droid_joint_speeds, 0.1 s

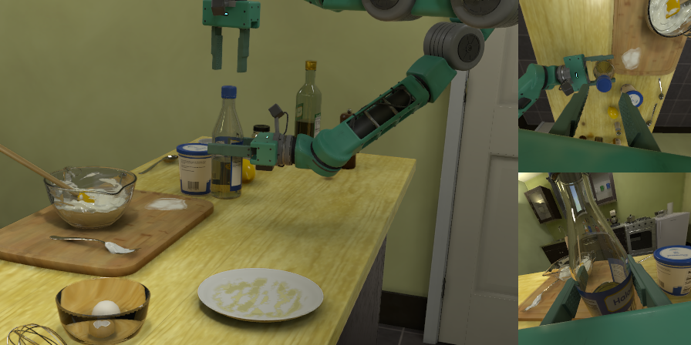R joints -42 -22 50 32 42 53 119, 506 22 1070, 100 9 0, 9 -100 0, 64. L joints -24 -4 81 30 129 135 -133, 479 20 1231, 0 0 -100, 96 -29 0, 50. Torso joints 583. Base. Camera 55 1451 1404, 23 -94 -25, -97 -25 4

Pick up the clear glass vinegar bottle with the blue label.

[0.02, 0.00, 0.00, 0.01, -0.01, -0.01, 0.01, 0.47, 0.00, 0.02, -0.01, 0.00, 0.01, -0.01, 0.01, 0.51, 0.000, 0.215, 0.107, 0.07]
